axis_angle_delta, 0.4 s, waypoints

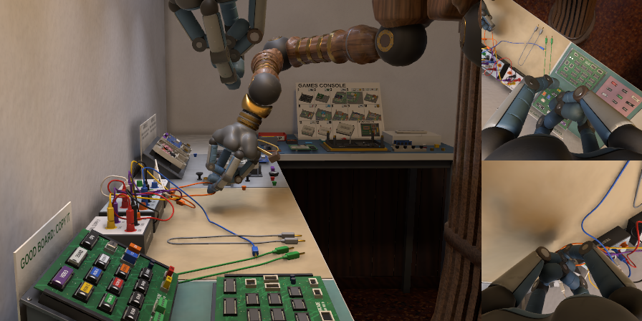R 561 -188 57, 45 7 -89, 88 14 45, 0, tips 0 21 146, -3 1 163, 0 -24 106, -14 4 177. L 540 366 363, -23 -30 -93, -96 25 15, 0, tips 0 -20 150, 20 0 179, 0 25 107, -20 0 179. Base. Camera 581 1174 383, -6 -98 -18, -100 6 0

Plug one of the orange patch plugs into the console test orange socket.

right position: 0.3 0.1 -0.3; rotation: -0.06 0.25 -0.97 6.4; thumb: 0.0 0.5 -0.4; index: -1.5 -0.1 -1.4; middle: 0.0 -0.2 0.6; ring: 1.5 -0.3 -1.0
left position: 0.0 0.0 0.0; thumb: 0.0 -0.6 -0.8; index: 0.0 0.0 0.0; middle: 0.0 0.1 0.6; ring: 0.1 0.0 0.0
base: 0.0 0.0 0.0
